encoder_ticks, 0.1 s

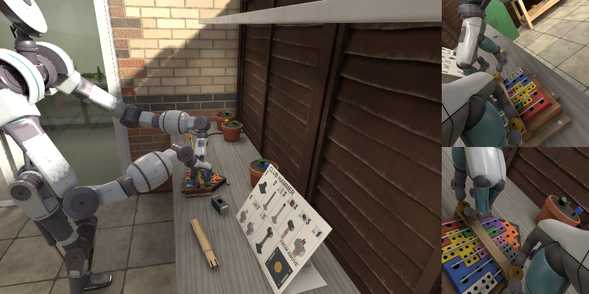R joints 34 20 -31 93 24 -67 9, 713 -89 826, 1 -1 -100, 93 38 0, 14, tips 24 34 133, 26 80 136, 9 56 78. L joints 52 21 -42 66 75 -81 -73, 719 87 826, 0 2 -100, 11 99 2, 12, tips 24 -35 133, 26 -80 135, 9 -54 85. Torso joints 561. Base. Camera 569 -1225 1571, 19 89 -42, 98 -20 2
2430,2280,1690,3101,2319,1286,2153,14,24,34,133,26,80,136,9,56,78,2641,2284,1574,2795,2898,1123,1213,12,24,-35,133,26,-80,135,9,-54,85,561,0,0,2048

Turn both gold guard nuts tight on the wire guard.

2495,2331,1643,3030,2599,1326,1836,16,25,32,133,26,83,135,9,55,80,2558,2317,1623,2927,2781,1255,1505,14,24,-34,133,25,-82,135,9,-54,88,561,0,0,2048
